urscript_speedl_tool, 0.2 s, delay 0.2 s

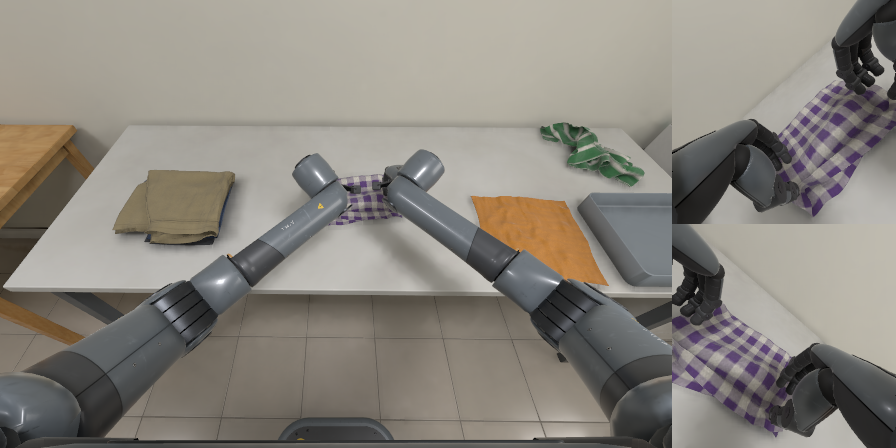R 152 593 566, 0 100 3, -6 -3 100, 26, tips 17 26 123, 25 68 125, 6 68 124, -14 68 121. L -26 595 556, -1 100 3, -5 3 -100, 26, tips 17 -25 124, 25 -68 124, 6 -68 124, -14 -68 121. Base. Head 0 52. Camera 1465, 0 78 62, 100 0 0

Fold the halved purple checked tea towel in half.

speedl(in_tool([0.009, 0.003, 0.067, 0.04, 0.00, 0.04]), a=5) # right
rq_move(200) # right
set_thumb([0.001, 0.022, 0.000]) # right
set_index([0.000, -0.009, 0.000]) # right
set_middle([0.000, 0.000, 0.000]) # right
set_ring([0.000, -0.005, 0.000]) # right
speedl(in_tool([0.040, -0.013, 0.064, 0.00, 0.00, 0.00]), a=5) # left
rq_move(202) # left
set_thumb([0.000, -0.022, -0.005]) # left
set_index([0.000, 0.010, 0.000]) # left
set_middle([0.000, 0.005, 0.000]) # left
set_ring([0.000, 0.006, 0.000]) # left
set_base([0.000, 0.000, 0.00])
set_head([0.00, 0.00])
